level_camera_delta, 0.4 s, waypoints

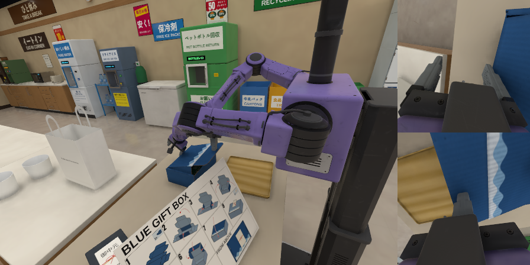R 38 475 814, 0 100 0, -88 0 47, 0. L -183 526 926, -31 77 55, 72 57 -40, 80. Base. Camera 637, -4 43 90, 100 9 0

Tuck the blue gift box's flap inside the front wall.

R510552495500500500501 L503502498500500500501 B500500500
